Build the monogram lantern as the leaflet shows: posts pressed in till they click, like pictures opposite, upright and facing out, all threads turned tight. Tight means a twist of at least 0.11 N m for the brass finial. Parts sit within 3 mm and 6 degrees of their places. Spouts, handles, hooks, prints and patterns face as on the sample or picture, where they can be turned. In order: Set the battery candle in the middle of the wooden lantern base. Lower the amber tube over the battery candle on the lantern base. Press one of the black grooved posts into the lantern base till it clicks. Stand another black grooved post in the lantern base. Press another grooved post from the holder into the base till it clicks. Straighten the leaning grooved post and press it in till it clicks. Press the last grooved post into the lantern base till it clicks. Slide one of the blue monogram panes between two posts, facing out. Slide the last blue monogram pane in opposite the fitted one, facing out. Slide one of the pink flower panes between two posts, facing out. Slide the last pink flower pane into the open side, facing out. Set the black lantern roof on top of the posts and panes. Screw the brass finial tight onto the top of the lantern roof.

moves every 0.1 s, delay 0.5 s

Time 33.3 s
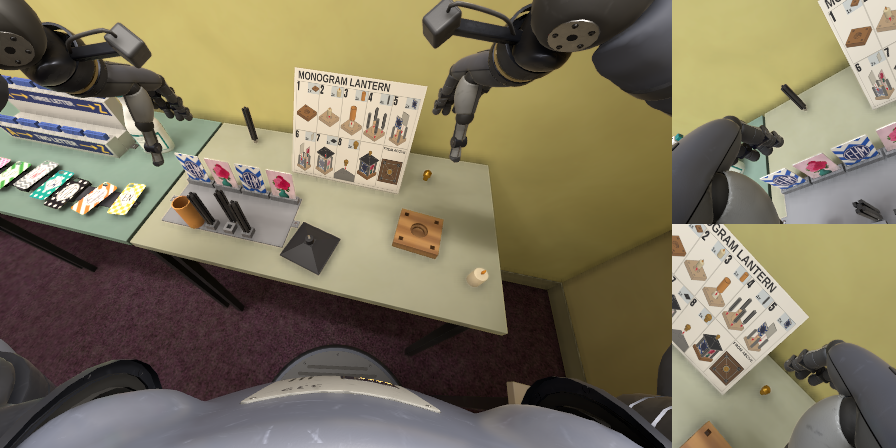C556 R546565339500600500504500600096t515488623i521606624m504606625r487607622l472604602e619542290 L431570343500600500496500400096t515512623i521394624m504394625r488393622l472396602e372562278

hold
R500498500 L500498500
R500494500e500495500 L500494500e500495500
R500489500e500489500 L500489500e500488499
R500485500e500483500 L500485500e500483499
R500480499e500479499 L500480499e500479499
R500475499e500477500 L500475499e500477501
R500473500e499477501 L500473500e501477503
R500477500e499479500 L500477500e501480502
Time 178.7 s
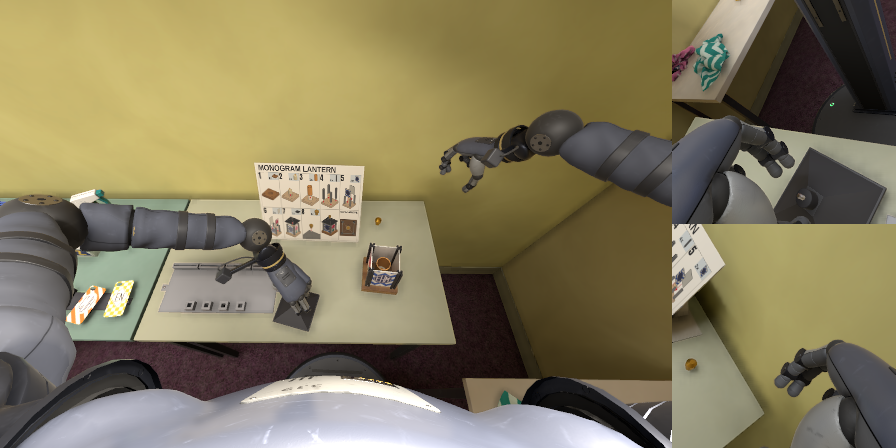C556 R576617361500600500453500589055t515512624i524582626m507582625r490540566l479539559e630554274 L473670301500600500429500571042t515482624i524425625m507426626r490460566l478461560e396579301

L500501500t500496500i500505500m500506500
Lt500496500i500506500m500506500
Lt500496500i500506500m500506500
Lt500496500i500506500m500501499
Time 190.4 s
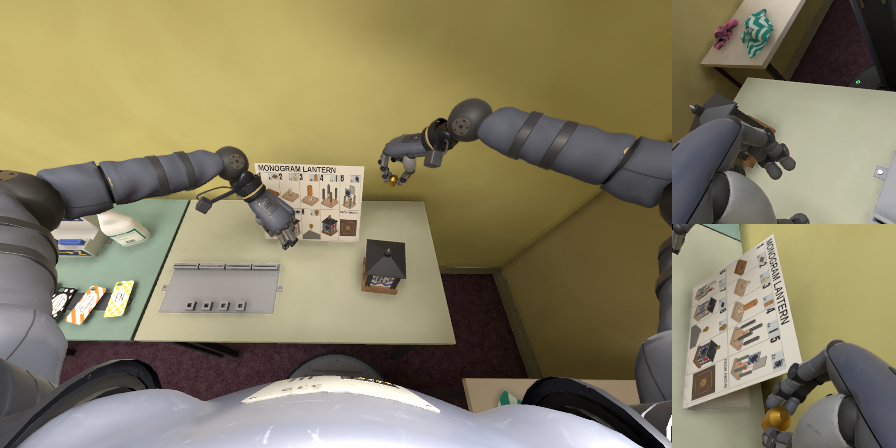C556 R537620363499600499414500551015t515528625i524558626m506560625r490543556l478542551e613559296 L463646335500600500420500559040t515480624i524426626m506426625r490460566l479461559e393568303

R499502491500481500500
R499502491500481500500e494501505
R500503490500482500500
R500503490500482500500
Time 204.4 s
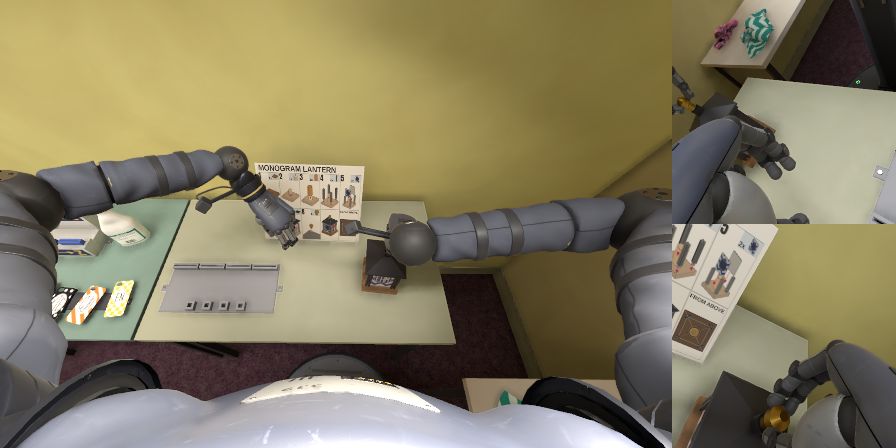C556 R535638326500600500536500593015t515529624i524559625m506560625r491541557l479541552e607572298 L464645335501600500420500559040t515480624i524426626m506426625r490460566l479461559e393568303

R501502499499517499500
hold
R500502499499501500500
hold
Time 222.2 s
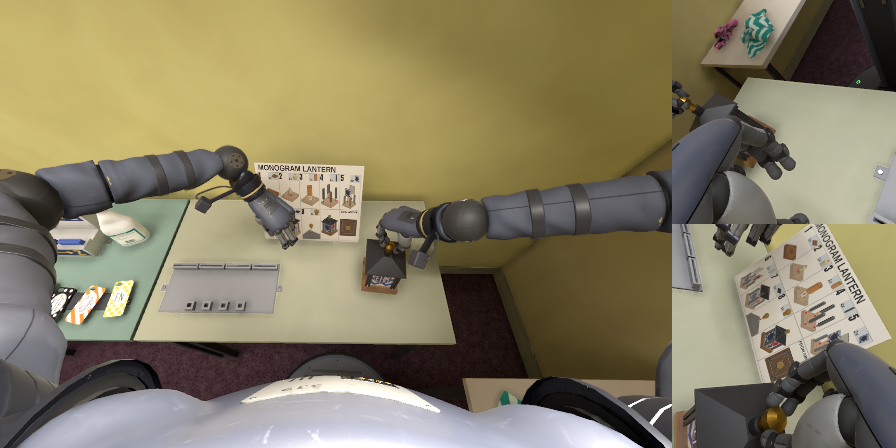C557 R534638326500600500428500570018t515526625i524559626m507560626r490541565l479539560e619550290 L464645335501600500420500559040t515480624i524426626m506426625r490460566l479461559e393568303

R500502501500515500500m500490496l500500498
R500502500500515500500r500500497l500500498
R500502500500516500500i498491497l500500498
R500503500500516500500
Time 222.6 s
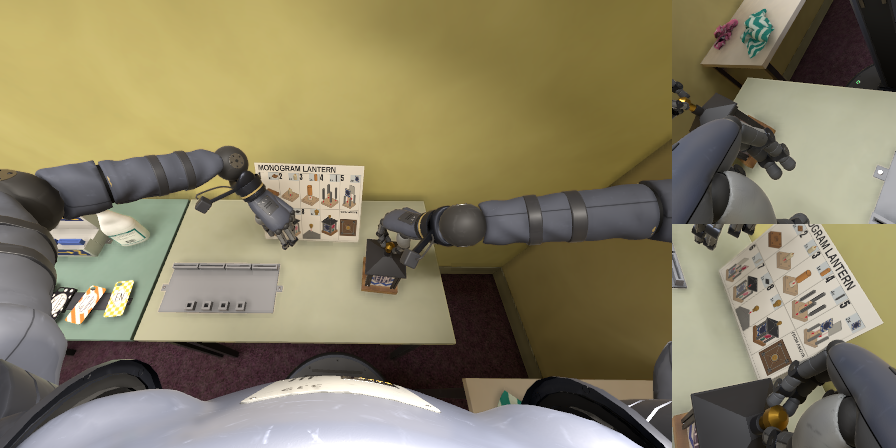C556 R534638326500600499439500579015t514529624i524559625m506559625r490541563l479539557e620554290 L463645335500600500420500559040t515480624i524426626m506426625r490460566l479461559e393568303

R500503500500516499500r500501498l500501498
R500503500500520499500
R500503501500523500500
R500503501500516500500r499501499l500501499e488508509
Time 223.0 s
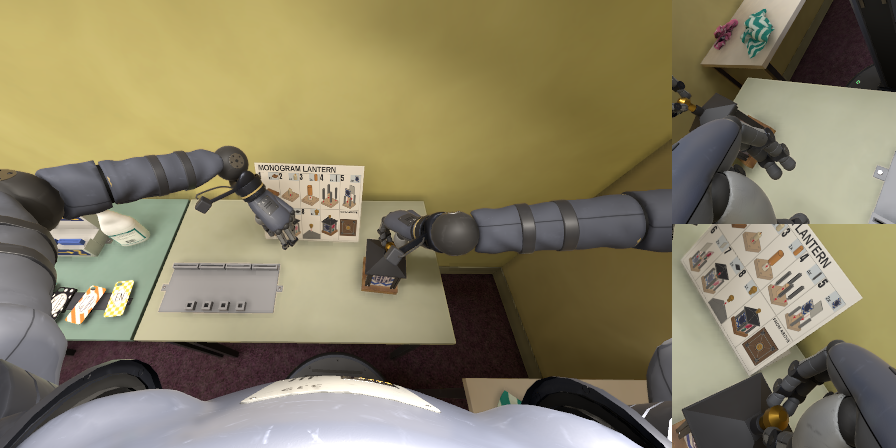C556 R534638327499600500458500591014t514529624i524558625m507559625r490541560l479540554e619559290 L463645335501600500420500559040t515480624i524426626m506426625r490460566l479461559e393568303

hold
hold
hold
R500503500499513500500
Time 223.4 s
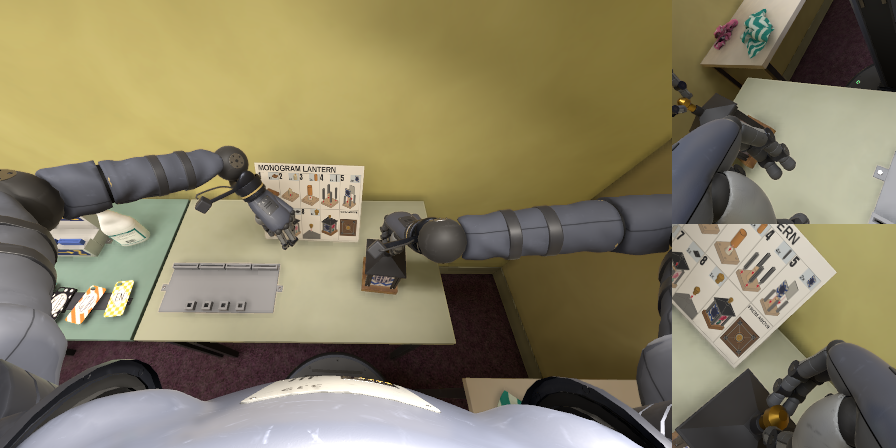C556 R535638327500600500489500599014t514530624i524559625m507559625r491541557l478541552e614566294 L463645335500600500420500559040t515480624i524426626m506426625r490460566l479461559e393568303

R500503501499526500500
R500503501499531499500e476517515
R500503500500529499500
R500503500500518500500
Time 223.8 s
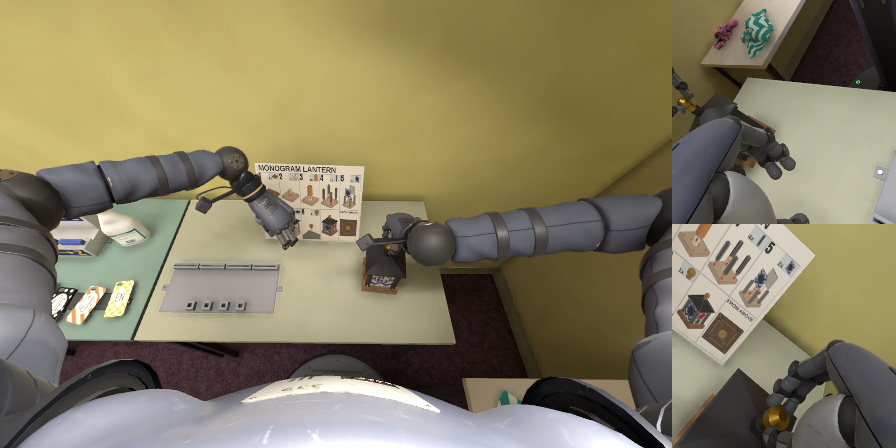C556 R535639327500600500499500600014t514529624i524558625m507559625r490542556l478542551e613566295 L463646335501600500420500559040t515480624i524426626m506426625r490460566l479461559e393568303

hold
hold
hold
R500503501499513499500
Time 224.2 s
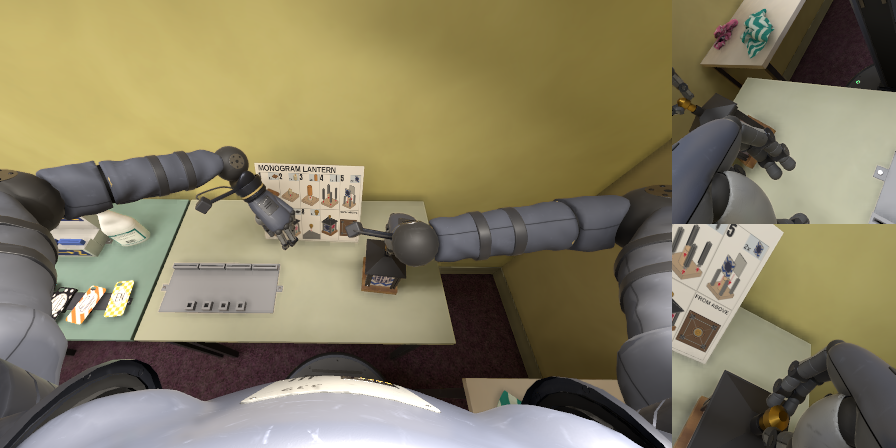C556 R535638327499600500530500596014t514529624i524558625m507559625r490542556l478542551e606571299 L463645335500600501420500559040t515480624i524426626m506426625r490460566l479461559e393568303

R500503501499526499500e480514508
R500503500500530500500e476508511
R500503500500528500500e478499513
R500503500499518500500
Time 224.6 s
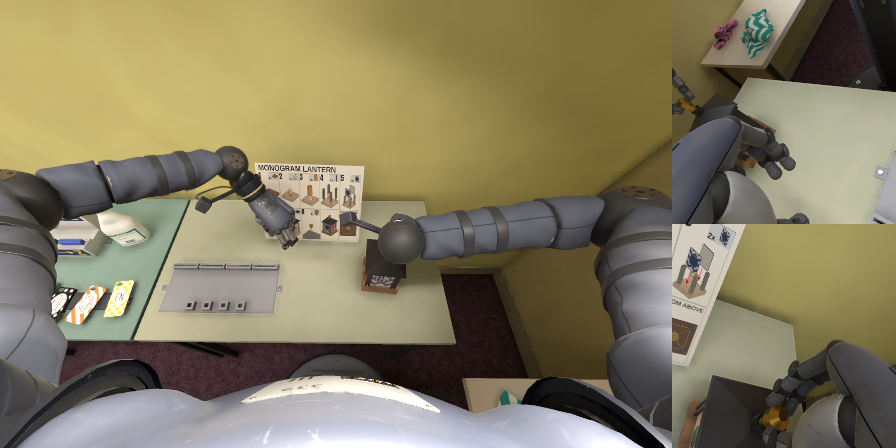C556 R535638327499600500544500590014t514529624i524558625m507559625r490542556l478542551e603574301 L463645335500600500420500559040t515480624i524426626m506426625r490460566l479461559e393568303

Re494497504
hold
hold
R500503500499519500500e487496508
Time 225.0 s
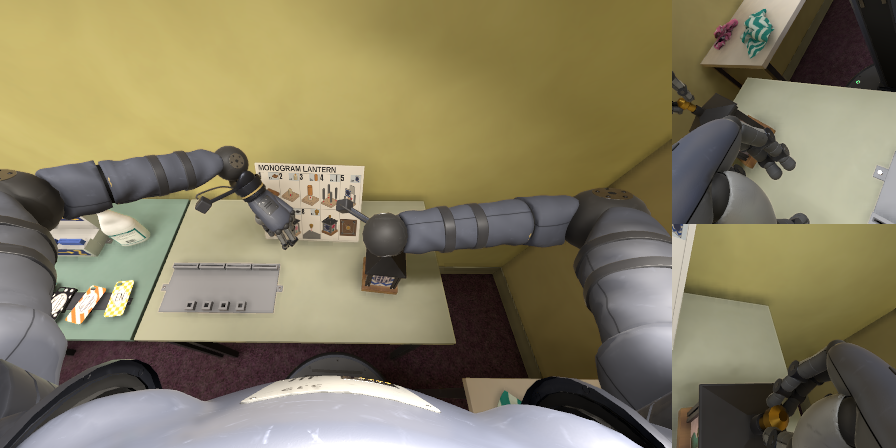C556 R535638327500600500570500572014t514529624i524558625m507559625r490542556l478542551e597577303 L464645335501600500420500559040t515480624i524426626m506426625r490460566l479461559e393568303

R501503500499535500500e477489514
R500503501500526499500
hold
Rt505521494i498490497r500501499
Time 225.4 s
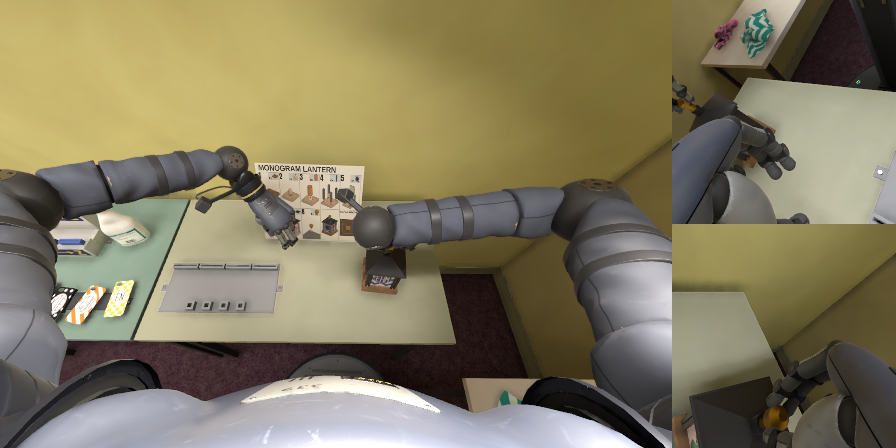C556 R535638326499600500580500560014t514529624i524558625m507559625r490542556l478542551e593576306 L463645335501600500420500559040t515480624i524426626m506426625r490460566l479461559e393568303

hold
Rt503516495i498493497m499493497
R500503501499500500500t500506499i499498499m500498499e499495502
R500502501t499500500i500501500m500501500r500499501e499492503
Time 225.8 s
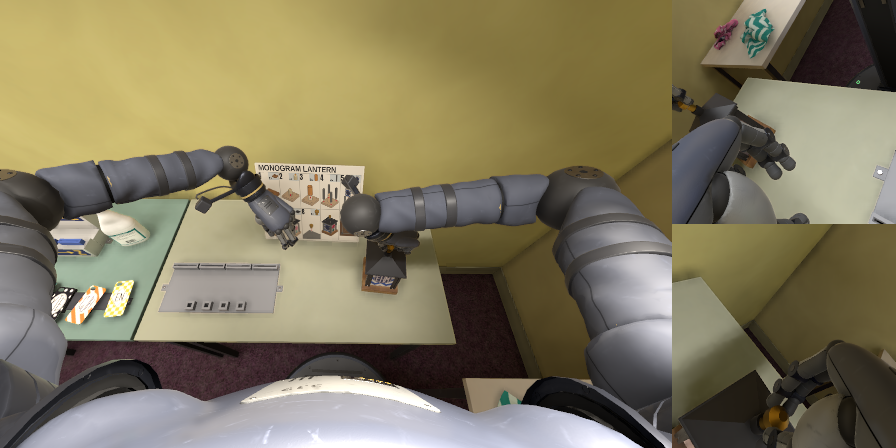C556 R535638326500600500595500530014t514529624i524558625m507559625r490542556l478542551e588573309 L464645335501600500420500559040t515480624i524426626m506426625r490460566l479461559e394568303

R500501500t500498500i500502500m500502500e499492503
R500500500500498500500t500497500i500503500m500503500e499491503
R500499501500488500500t500496500i500504500m500505500e503488502
R500499501500476500500t501496500i500507500m500507500r500499502l500499504
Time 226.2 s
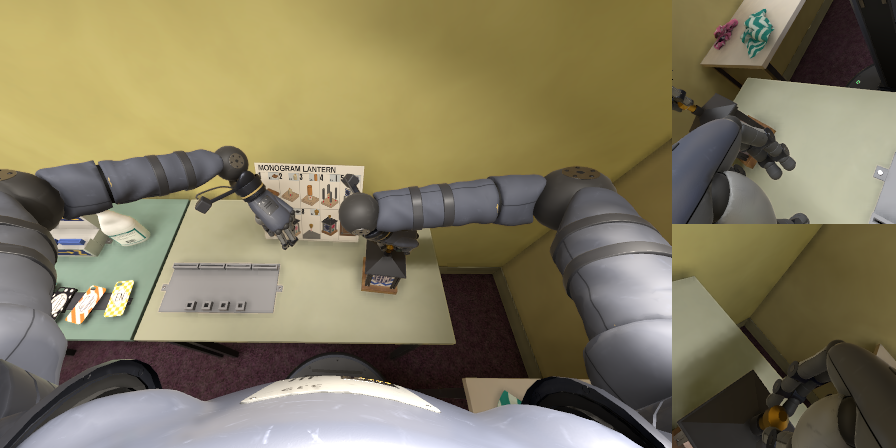C556 R535638326500600500596500529014t515529624i524558625m506559625r490543556l478542551e587573310 L463645335500600501420500559040t515480624i524426626m506426625r490460566l479461559e393568303

R500499500500464500500t501499500r500499506l500499503e515481498
R500500500500456501500t501502500l501498506
R500500500500453501500l500500503
R499500500500452500500r500500502l500500503
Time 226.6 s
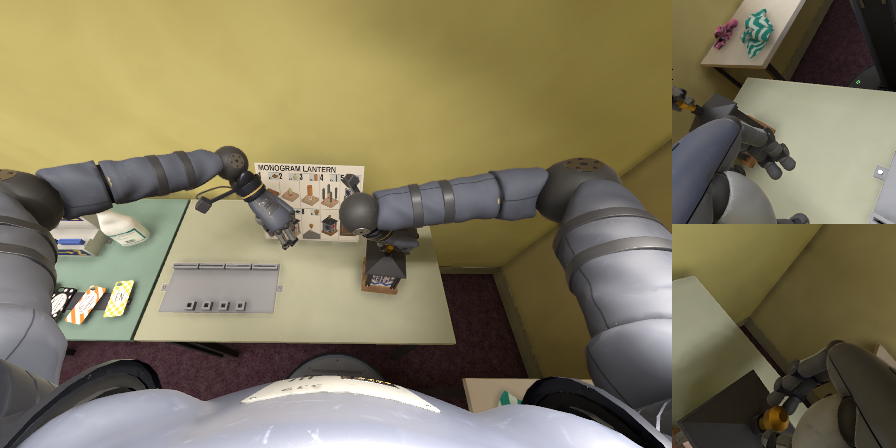C556 R535638326500600500595500532021t514526625i524561625m506562625r490542557l478542551e587568311 L463645335500600500420500559040t515480624i524426626m506426625r490460566l479461559e393568303

R499499500500452500500r500500502l500500502
R499499500500452500500r500500502e534479479
R499500499500453501500r500500502e536488473
R500500499500453501500l501500501e537494469
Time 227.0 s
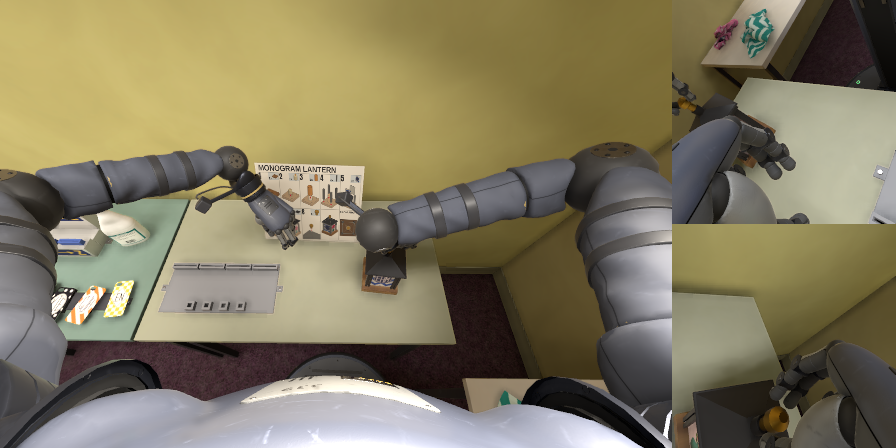C556 R535638327500600500562501579028t515525625i524567625m506568625r490541562l478540556e596560308 L464645335501600500420500559040t515480624i524426626m506426625r490460566l479461559e393568303

R501500500500452501500e528493473
R500500500500453501500l500499501
R500500500500461501500e502477497
R499499501500470501500e496478503
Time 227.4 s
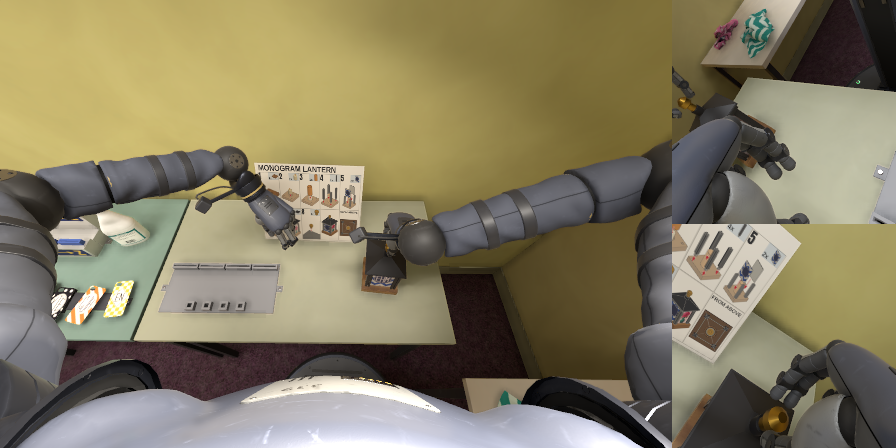C556 R534638326501600499493501600027t515525625i524568625m506568625r490541565l478540558e610553299 L463645335501600500420500559040t515480624i524426626m506426625r490460566l479461559e393567303

R499499502500483501500
Rl501500500
hold
hold
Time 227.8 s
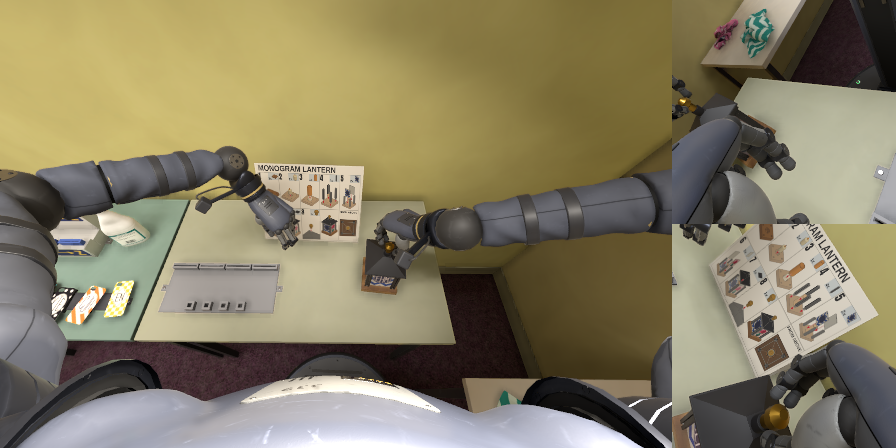C556 R534639326501600500430501571027t515526625i524568625m506568625r490541566l479539560e617546292 L463645335500600500420500559040t515480624i524426626m506426625r490460566l479461559e393568303

R500499500t500506500i500495500m500495500e504504497
R500499500e505505496
Rt500503500i500495500m500495500
Rt500500499i500495500m500495500
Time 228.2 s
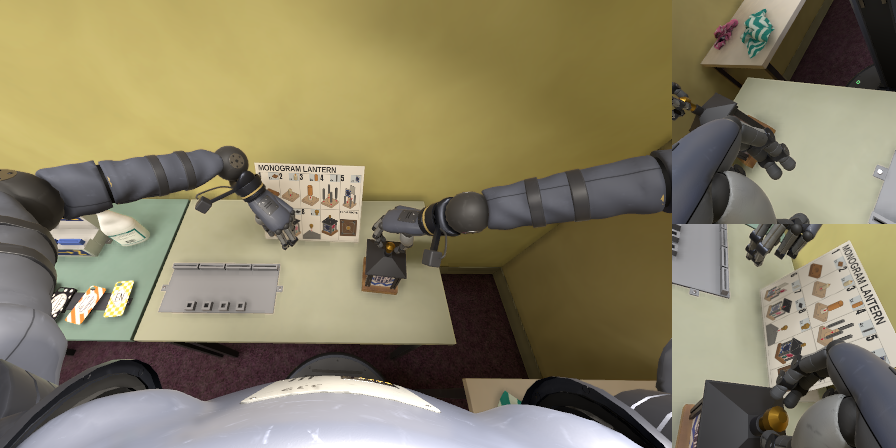C556 R534638326500600500416500555027t515526625i524568625m506568625r490541566l479539560e616542293 L464645335501600500420500559040t515480624i524426626m506426625r490460566l479461559e393568303

R500500500i500495500m500495500
R500501500500501499500i500495500m500499500e504507497
R500501500500506499500t500507499i499498499m500499499e508517493
R501501499500512500500t501515496i499496498m500496497r500500498l500500498
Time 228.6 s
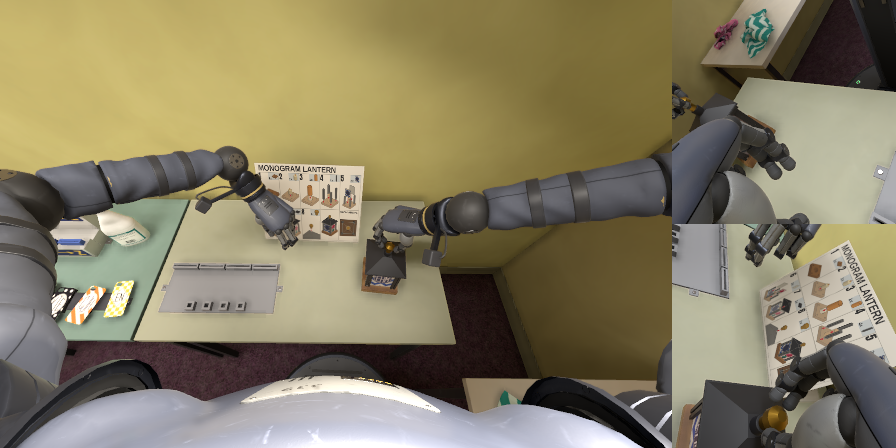C556 R534638326500600500416500555020t515529625i524563625m506564625r490541566l479539560e617543293 L463645335500600500420500559040t515480624i524426626m506426625r490460566l479461559e393568303

R501501499500515500500t502520494i498494497m499493496r500500497
R500501500501516500500t502515496i499494498m499494497l501500497
R500501501501516500500m500493498r500500497e502514497
R500501501500515500500t502515496i498493498m500493498r500500497l501501497
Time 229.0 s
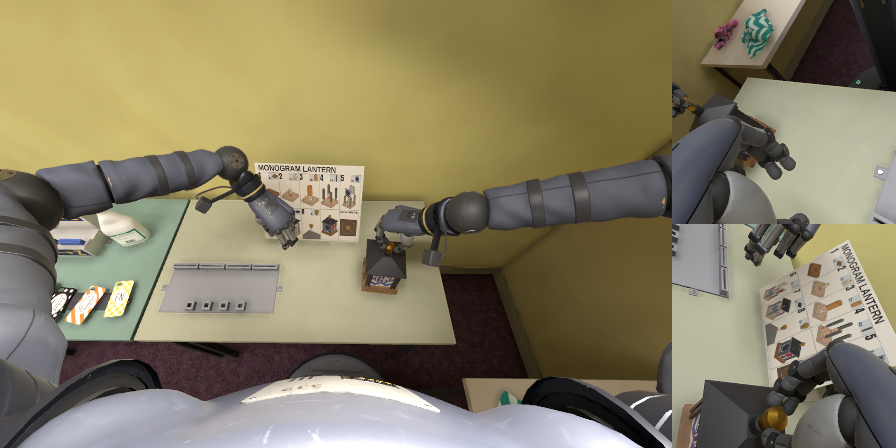C556 R534638326500600500417500555018t515527624i524559626m506561626r490541566l479539560e618545292 L464645335501600500420500559040t515480624i524426626m506426625r490460566l479461559e393568303

R500502501500515500500t503517495i498492497m500492497
R500503501500514500500t503519494i498491497m499491496r500500497l500500498
R500502501500509500500t503520494l500500498
Rr500501497l500500498
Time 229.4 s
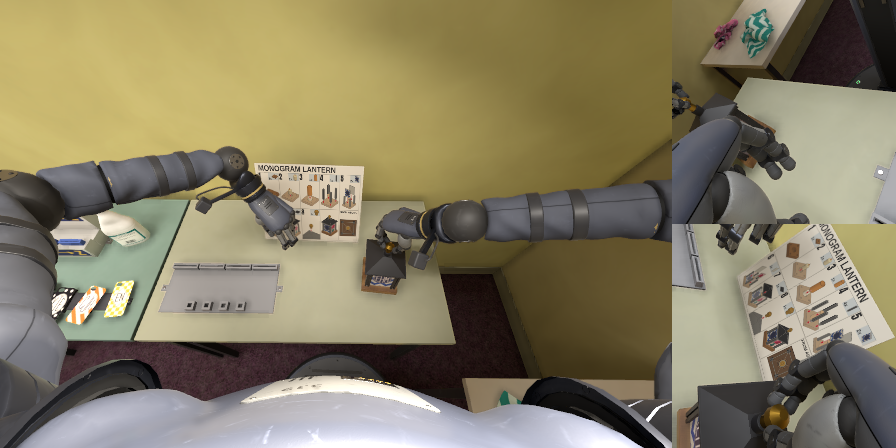C556 R534639326500600500432500574015t514530624i524560625m506561625r490541563l479539557e621555288 L463646335500600500420500559040t515480624i524426626m506426625r490460566l479461559e393568303

Rm500492497l500501498
hold
R501502501500502500500r499501499l500501499
R501503501500513500500
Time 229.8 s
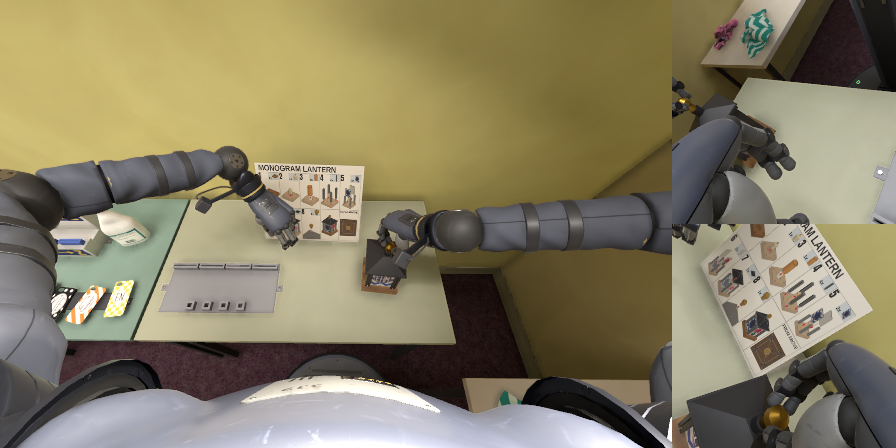C556 R534638326500600500449500586014t515530624i524559625m506560625r490540559l479539554e620559289 L463645335501600500420500559040t515480624i524426626m506426625r490460566l479461559e393568303

R500503501500524499500
R500503501500529499500t502519494r500501499l500501499e485515514
R501503501500529500500
R501502501500518500500
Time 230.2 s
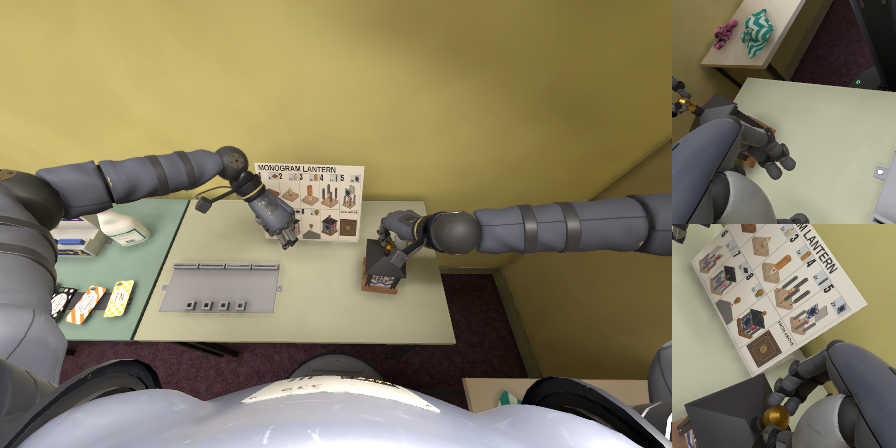C556 R534638326500600500451500587014t515530624i524559625m506560625r490541557l479540552e620559289 L463645335501600500420500559040t515480624i524426626m506426625r490460566l479461559e393568303

hold
hold
R501503501499513500500
R501503501499526499500
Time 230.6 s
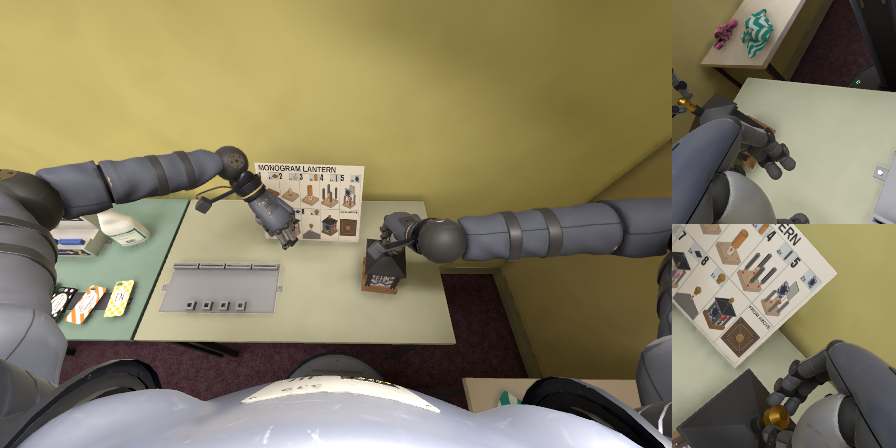C556 R535638326500600500485499599014t515530624i524559625m506560625r490542556l478541551e616565292 L463645335500600500420500559040t515480624i524426626m506426625r490460566l479461559e393568303

R501503501499531499500e476516515
R501503501500529499500
R501503500500518499500
hold
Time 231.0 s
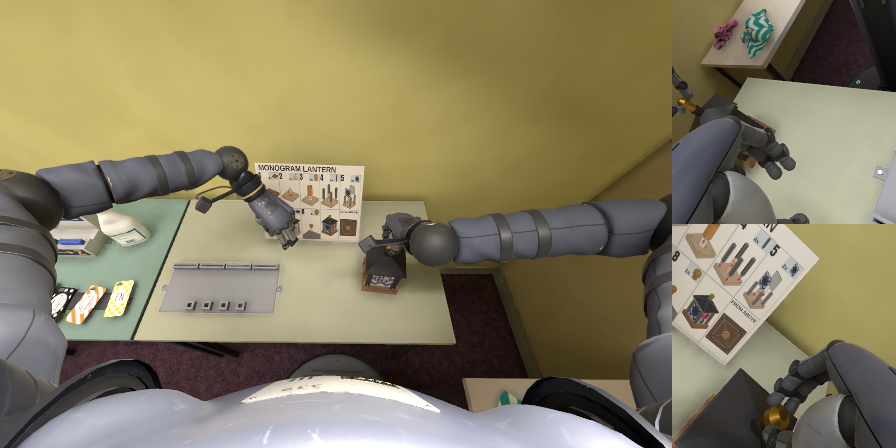C556 R535638327499600500503500600014t515530624i524559625m506560625r490543556l478542551e612569295 L463645335500600501420500559040t515480624i524426626m506426625r490460566l479461559e393568303

hold
R501503501499519500500e485509507
R501503501499535500500e474514512
R501503500499525499500
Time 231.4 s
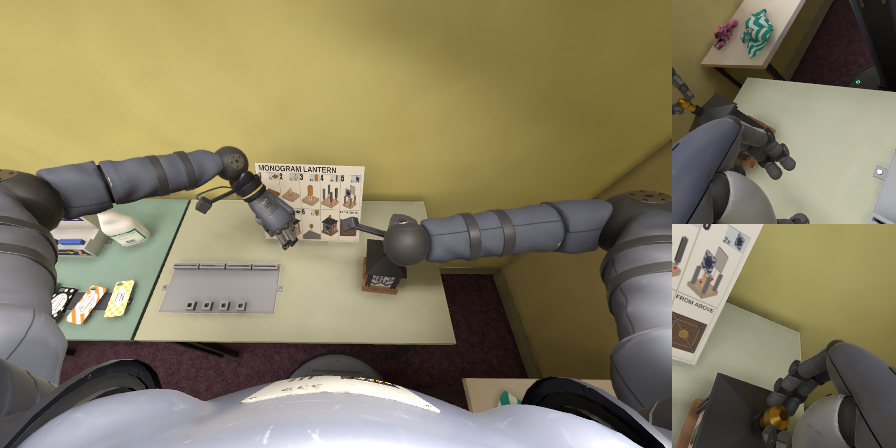C556 R535639326500600501539500592014t515530624i524559625m506560625r490543556l478542551e605574299 L464646335501600500420500559040t515480624i524426626m506426625r490460566l479461559e394568303

R501503500500509499500
hold
hold
R501503500499512500500e490492509
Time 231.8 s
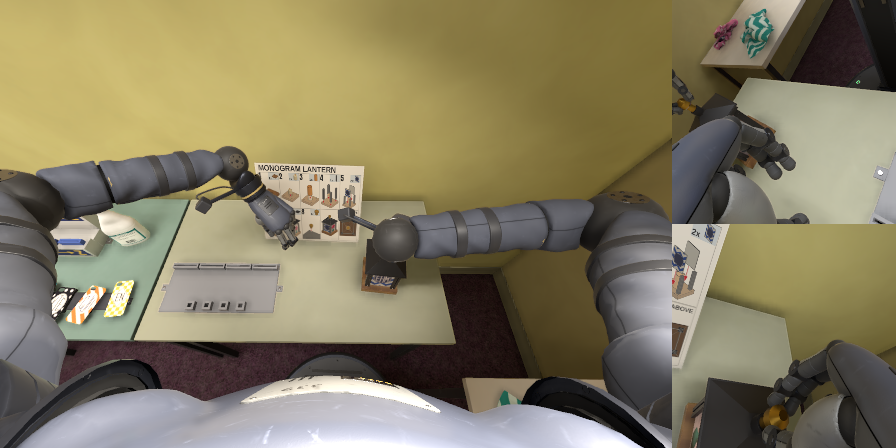C556 R535638327499600500564500577014t515530624i524559625m506560625r490543556l478542551e598578302 L464645335500600501420500559040t515480624i524426626m506426625r490460566l479461559e393568303

R501503500499523500500e482487515
R501503500499517499500
hold
hold
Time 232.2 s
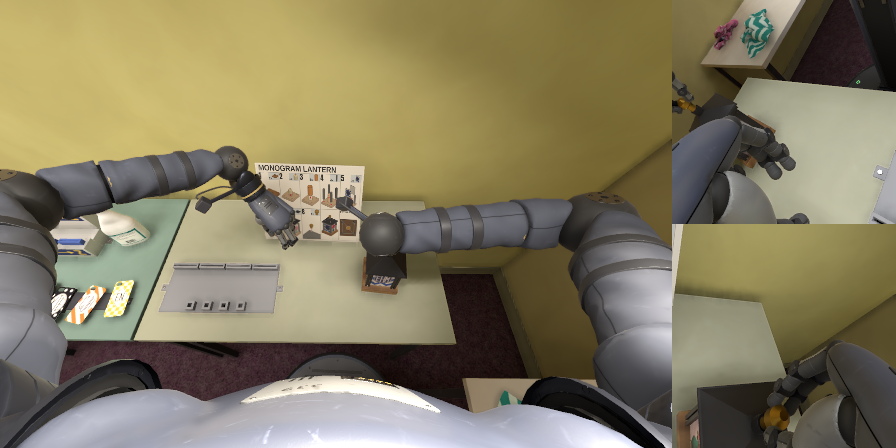C556 R535638326500600501570500572014t514530624i524559625m506560625r490543556l478542551e597579303 L464645335501600500420500559040t515480624i524426626m506426625r490460566l479461559e393568303

R502503500499513500500e491492507
R502503500499523500500e485485512
R501503500499517499500
Rt506519494
